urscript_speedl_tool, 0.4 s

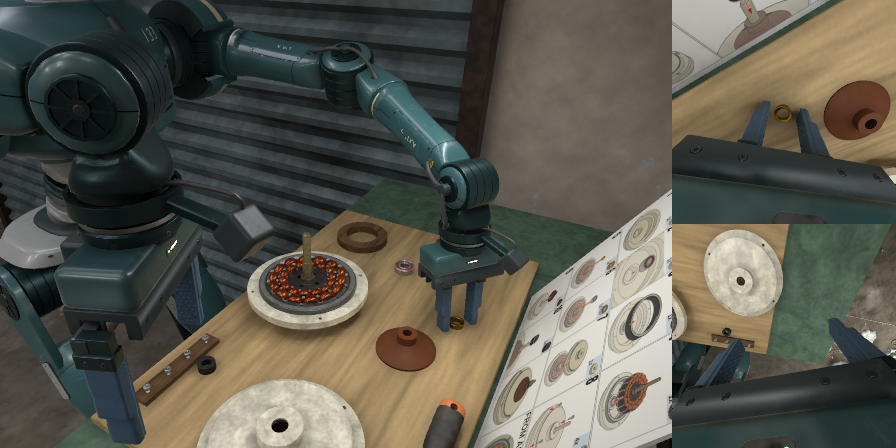R -134 279 278, -1 100 0, -9 -1 -100, 110. L 180 471 556, 4 99 -9, -94 0 -34, 36. Base. Camera 1318, 0 49 87, 100 0 0

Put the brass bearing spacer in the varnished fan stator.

speedl(in_tool([0.000, 0.000, 0.000, 0.00, 0.00, 0.00]), a=5) # right
rq_move(0) # right
speedl(in_tool([0.000, 0.000, 0.001, 0.00, 0.00, 0.00]), a=5) # left
rq_move(253) # left
set_base([0.000, 0.000, 0.000])
